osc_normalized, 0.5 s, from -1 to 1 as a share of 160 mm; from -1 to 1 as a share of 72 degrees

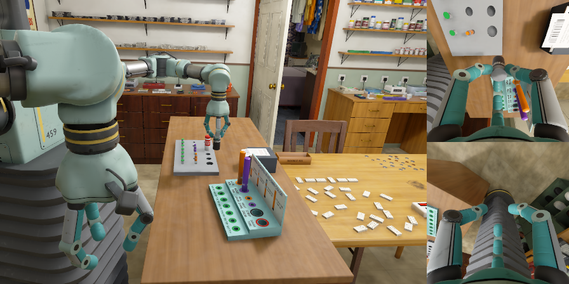R 391 -321 303, 1 0 -100, -95 -32 -1, 43, tips 0 -29 147, 26 15 147, -25 15 146. L 425 479 175, 0 0 -100, 72 69 0, 25, tips 0 22 146, 17 -9 146, -17 -11 146. Base. Camera 579 -617 592, -14 92 -37, 98 17 4

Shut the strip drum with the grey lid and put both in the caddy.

[0.000, -0.003, -0.001, 0.000, 0.000, 0.000, 0.40, 0.000, 0.000, 0.000, 0.000, 0.000, 0.000, 0.000, 0.000, 0.000, 0.352, -0.563, 0.341, -0.003, 0.005, 0.165, 0.86, 0.000, 0.000, 0.000, 0.001, -0.006, 0.001, 0.000, 0.000, 0.000, 0.000, 0.000, 0.000]
